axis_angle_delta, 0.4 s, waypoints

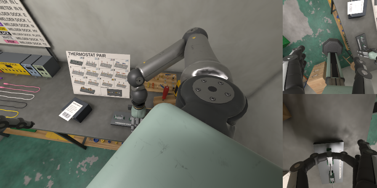R 296 -288 42, -1 4 -100, -50 87 4, 7, tips 0 -14 128, 23 80 145, 0 11 130, -23 78 145. L 398 102 403, 0 0 -100, 0 -100 0, 126, tips 0 76 145, 23 -74 147, 0 -74 147, -23 -74 147. Base. Head -52 52. Camera 100 -61 675, 38 -48 -79, -79 -62 0

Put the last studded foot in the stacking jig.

right position: 0.1 0.1 -0.5; rotation: -0.76 0.65 0.01 0.9; gripper: 0.0; thumb: 0.0 0.7 -0.4; index: 0.0 0.0 0.0; middle: 0.0 -1.2 -0.6; ring: 0.0 0.0 0.0
left position: 0.0 0.0 0.0; rotation: -0.71 -0.71 0.04 0.1
base: 0.0 0.0 0.0
